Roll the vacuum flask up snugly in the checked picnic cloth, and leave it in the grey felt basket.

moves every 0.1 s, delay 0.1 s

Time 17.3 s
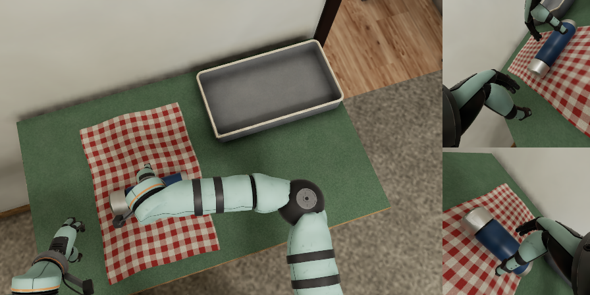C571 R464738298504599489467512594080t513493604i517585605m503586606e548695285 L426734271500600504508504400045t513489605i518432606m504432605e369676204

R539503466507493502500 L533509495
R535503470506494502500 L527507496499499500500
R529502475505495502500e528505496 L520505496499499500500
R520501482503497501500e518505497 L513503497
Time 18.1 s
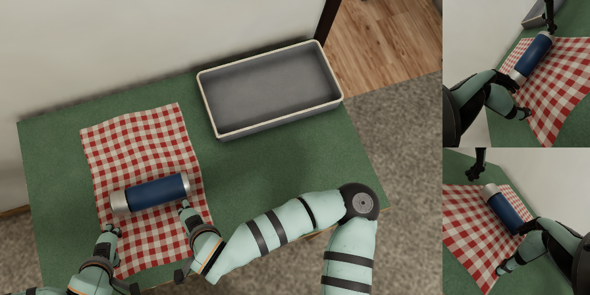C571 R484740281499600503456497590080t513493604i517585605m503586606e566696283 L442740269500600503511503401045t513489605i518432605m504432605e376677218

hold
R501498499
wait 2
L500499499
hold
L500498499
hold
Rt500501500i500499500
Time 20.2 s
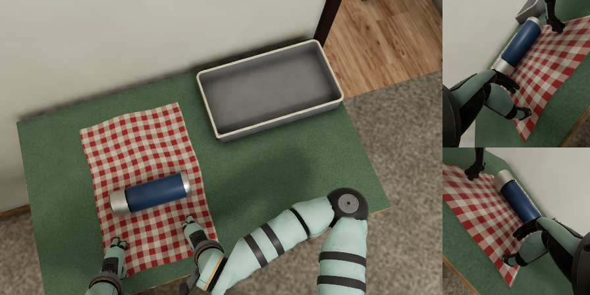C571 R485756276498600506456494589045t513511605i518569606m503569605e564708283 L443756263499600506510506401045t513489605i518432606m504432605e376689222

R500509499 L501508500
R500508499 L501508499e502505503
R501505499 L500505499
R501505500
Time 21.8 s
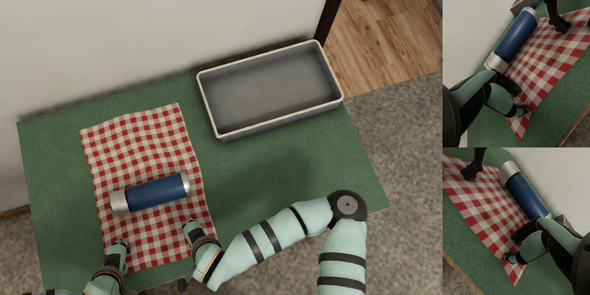C571 R485758276501600498456502590026t512519605i518558606m504556606e564708283 L443758264501600498511498401026t513481605i518442606m504444605e377689223

R501504498502500501500t500506500i500498499m500494500 L500503497502500501500t500495500m500505500
R501504498502500500500t500506500m500494500 L500503497502500501500t500495500m500505500
Rm500494499 L500503498t500495500m500506500
Rt500506500m500494500 L500503500500500500500t500495500m500506500
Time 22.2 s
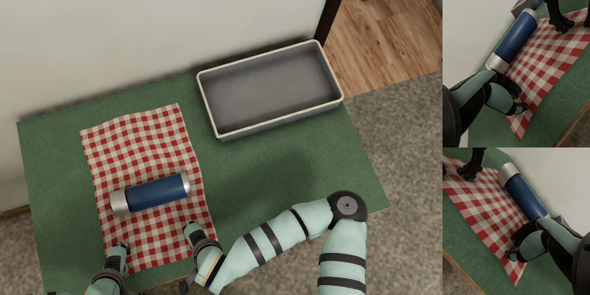C571 R485759275499600502456498590017t512524605i518557605m504549606e564709283 L443759263500600502511502401018t513476605i518442606m504449606e377689223

Rt501506500m500495500 Lt500495500m500506500
Rt501501499m500495500 Lt501500500m500506500
Rm500494499 Lm500506500
Rm500494500 Lm500506500
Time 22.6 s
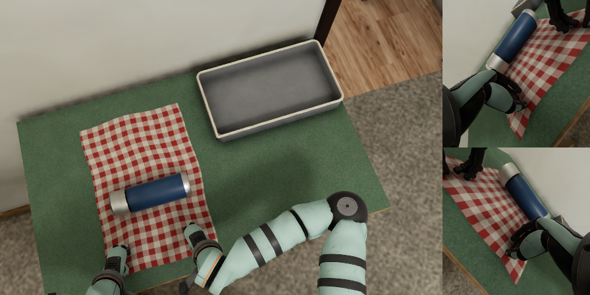C571 R485759275500600501456499590012t512525605i518556605m504543606e564709283 L443758263500600501511501401013t512475605i518442606m504456606e377689223

Rt501506499i500498500m500499500 Lt501498499i500502499m500502499
R501503499t501514497i500494498m500499498 Lt501491498i500506499m500502498
Rt502520494i499491497m500498497 Lt502484495i500510497m500503497
Rt502518494i499491497m500496497 Lt502481494i500511497m500504497
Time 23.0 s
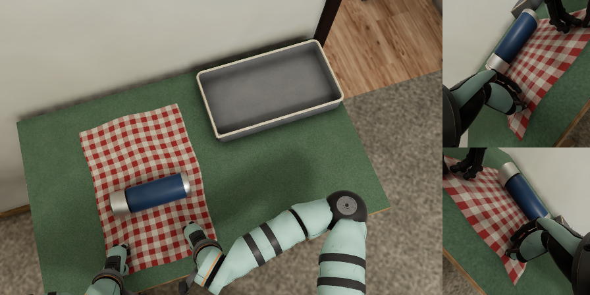C571 R485759276500600501456499590004t513530603i518552604m503541605e564709283 L443759263500600501511501401007t513472604i518446605m504460604e377690223

Lt501487495
L500501498t500491497
Lm501503499
Rt500508497i500496499m501496499 Lt500492497m501504499
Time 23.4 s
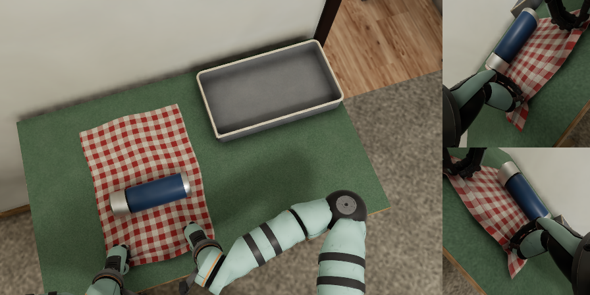C571 R485759276500600501456499590000t514538601i517547603m503540603e564709283 L443759263500600502511502401000t514463602i518452603m503460603e377690223

Rt500508497 Lt500491497i499505499
Lm500505499
Rt500509496m500496498
Ri500497499 Lt500490496i500506498m500505498
Rm501495498 Lm500506498
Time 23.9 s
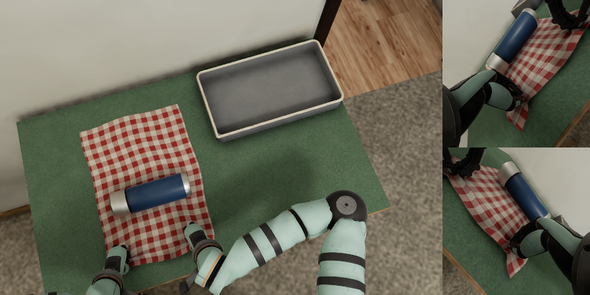C571 R485759276500600501456499590000t515539601i517546603m503538603e564709283 L443759263500600502511502401000t515464602i517452604m504461604e377690223

Rt500507497
hold
Ri500496499 Lt500489496i499506498
hold
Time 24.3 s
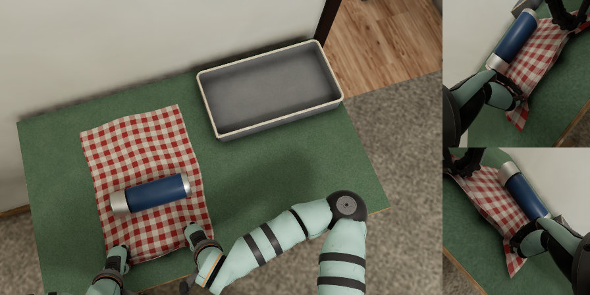C571 R485759276500600502456499590000t514540601i517547603m505537603e565709283 L443759263500600502511502401000t515463603i517452604m503462604e377690223

hold
R500496499 L500496498t500488495i500507497m501505498
R500490500 L499491499
R499483503t500507497i500495498 L499484503m501506497
R498480506 L499480506
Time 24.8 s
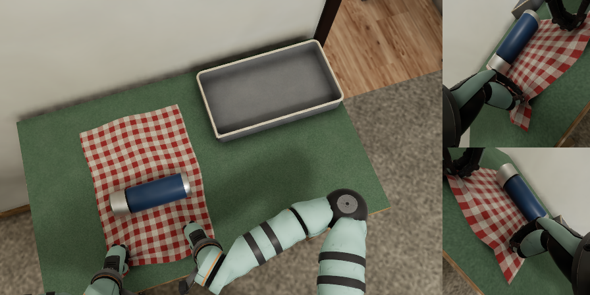C571 R485756277500600501456499590000t514540601i518548604m505537603e565706283 L442756264500600501511501401000t515463603i518451604m503463605e377687222

R498482507 L498482507
R498487507t498495503i500500501m499501502 L498486507
R498492504m499505502 L499492504
Rt498497503 L500497501
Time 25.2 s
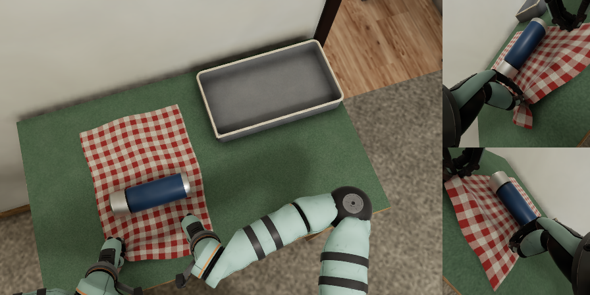C571 R484750280500600501456499590000t514538603i518548605m504537604e565702283 L442750267500600501511501401000t515463603i518451604m503463604e376683221

Rt499499502i500497501
hold
Ri500495500
R501499499t499501499i500497499
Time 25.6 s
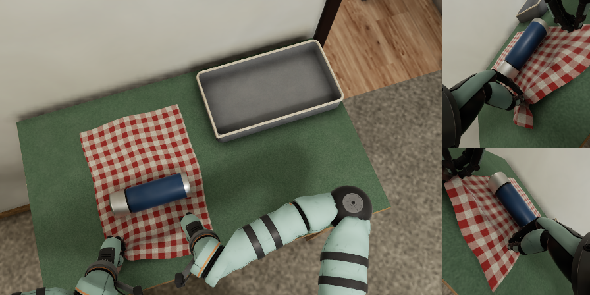C571 R484750280500600501456499590000t514537605i518547606m504541605e565702283 L442750267500600501511501401000t515463603i518451604m503463604e376683221

Rt499504499i499496499m500499500
hold
Rt500504499i500497499
Rt500499499i500501499m500504500
Rt499486501i500511500m500514501
Rt499477501i500516500m500521501
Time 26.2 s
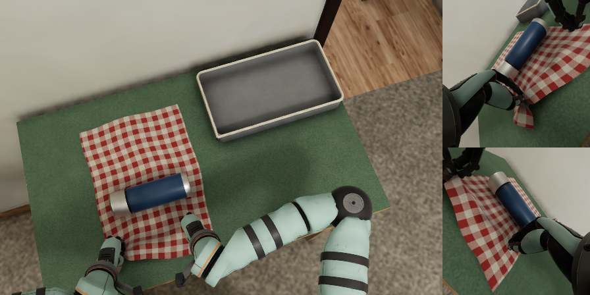C571 R484750280500600501456499590000t514537604i518547606m504542605e565702283 L442750267500600501511501401000t515463603i518451604m503463604e376683221

Rt499476500i500519500m500522500
Rt500484499m500515499
hold
Rm500503500
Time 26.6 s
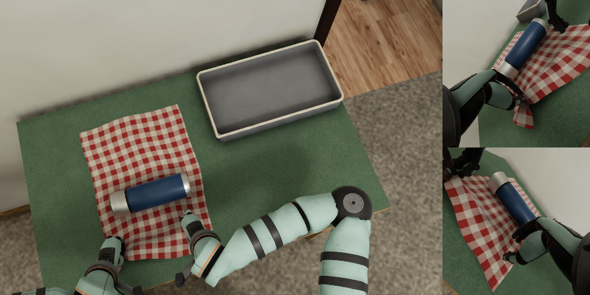C571 R484750280500600501456499590041t512513605i518566606m504566605e565702283 L442750267500600501511501401000t515463603i518451604m503463604e376683221

hold
R500498499
hold
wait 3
R501502495501500501500
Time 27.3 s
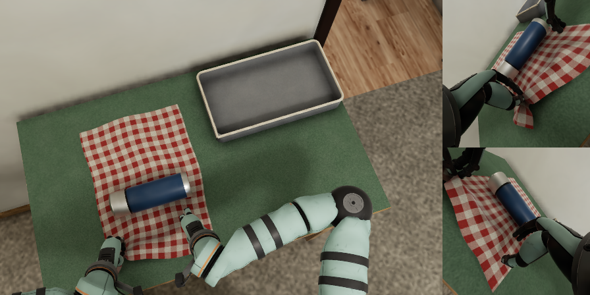C571 R484750280500600501456499590044t513511604i518567606m504568605e565702283 L442750267500600501511501401000t515463603i518451604m503463604e376683221

R502505492503500502500
R503508492503500502500
R503509493503500501500
R502509495
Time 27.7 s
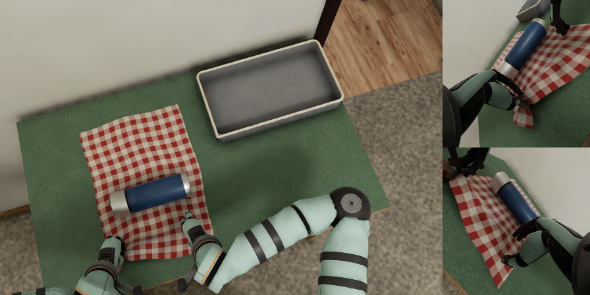C571 R485753277498600505456495590044t513511604i518567606m504568605e565706283 L442750267500600501511501401000t515463603i518451604m503463604e376683221

R500509497
R500508498
R501508498
R501507499
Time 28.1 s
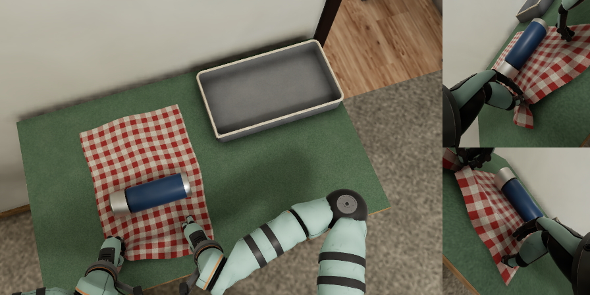C571 R485757276498600506456494590044t513511604i518567606m504568605e565709283 L442750267500600501511501401000t515463603i518451604m503463604e376683221

R500506499
hold
hold
hold
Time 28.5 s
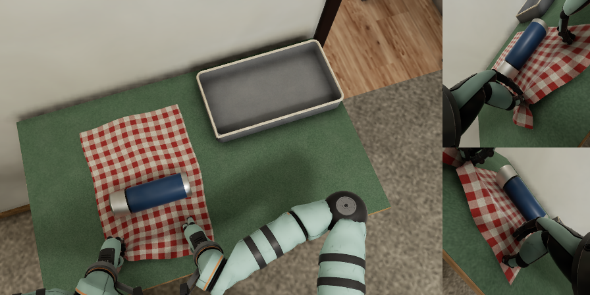C571 R485758276498600505456494590043t512512604i518567606m504568605e565710283 L442750266500600501511501401000t515463603i518451604m503463604e376683221

hold
R501505500501500501500t502499501
Rt502503501i500497500m500497500
R501505500500500500500t501505501i500495500m500495500
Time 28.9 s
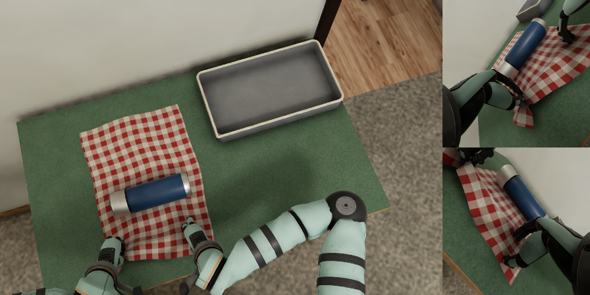C571 R485758276498600505456495590044t512511604i518567606m504568605e565710283 L442750267500600501511501401000t515463603i518451604m503463604e376683221

R501505500499500499500i500495500m500495500
R500505500498500499500i500494500m500495500
R500505501498500499500t501504500i500494500m500495500
R501505501498500500500t501505500i500494500m500495500
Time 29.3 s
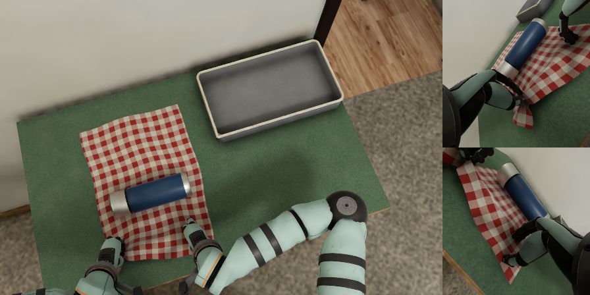C571 R485759276500600501456499590036t511512605i518561606m504561605e564709283 L442750267500600501511501401000t515463603i518451604m503463604e376684221

R501505500498500499500t501500500i500494500m500495500
R501505499497500498500i500494500m500495500
R501505498497500498500i500499500m500495500
R502505497499500499500i500501500m500495500
